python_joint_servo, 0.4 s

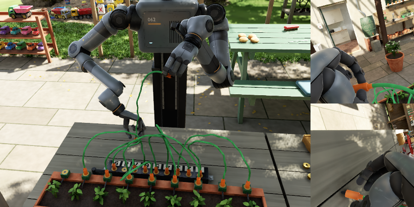R joints 1 59 -42 122 70 -44 -84, 392 -142 49, 42 12 -90, -35 94 -3, 30, tips 17 24 124, 26 70 125, 6 70 125, -13 40 67. L joints 33 14 -19 128 19 -89 44, 566 30 459, 26 -45 -86, -94 10 -33, 0, tips 17 -34 107, 25 -56 108, 6 -45 64, -14 -43 56. Torso joints 755. Base. Camera 1343 85 879, -82 -10 -56, -10 99 -4
right.servo_j([0.023, 1.029, -0.736, 2.134, 1.218, -0.762, -1.460])
right.gripper.move(0.030)
right.move_thumb(0.017, 0.024, 0.124)
right.move_index(0.026, 0.070, 0.125)
right.move_middle(0.006, 0.070, 0.125)
right.move_ring(-0.013, 0.040, 0.067)
left.servo_j([0.579, 0.236, -0.326, 2.230, 0.328, -1.556, 0.762])
left.gripper.move(0.000)
left.move_thumb(0.017, -0.034, 0.107)
left.move_index(0.025, -0.056, 0.108)
left.move_middle(0.006, -0.045, 0.064)
left.move_ring(-0.014, -0.043, 0.056)
torso.move(0.755)
base.move(0.000, 0.000, 0.000)

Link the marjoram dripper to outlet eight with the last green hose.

right.servo_j([0.031, 1.023, -0.739, 2.125, 1.220, -0.767, -1.460])
right.move_index(0.025, 0.070, 0.125)
right.move_middle(0.006, 0.069, 0.125)
right.move_ring(-0.013, 0.041, 0.067)
left.move_thumb(0.022, -0.047, 0.100)
left.move_index(0.024, -0.043, 0.100)
left.move_ring(-0.013, -0.043, 0.056)
